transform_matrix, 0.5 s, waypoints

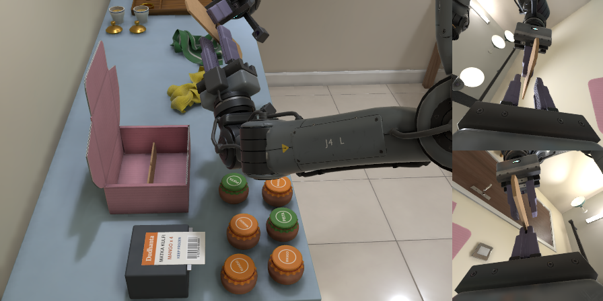R 317 46 420, 20 97 16, -79 6 61, 3. L 303 91 397, 32 -81 49, 79 -5 -62, 30. Base. Camera 203 832 754, 8 -77 -63, -99 -11 1
right matrix: -0.583 -0.787 0.199 0.317 0.248 0.061 0.967 0.046 -0.773 0.614 0.160 0.420; gripper: 0.003
left matrix: -0.525 0.786 0.325 0.303 -0.582 -0.054 -0.811 0.091 -0.621 -0.615 0.486 0.397; gripper: 0.030
base: 0.000 0.000 0.000

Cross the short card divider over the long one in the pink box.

right gripper: 0.000
left matrix: -0.525 0.787 0.324 0.304 -0.588 -0.059 -0.807 0.090 -0.616 -0.614 0.494 0.397; gripper: 0.000
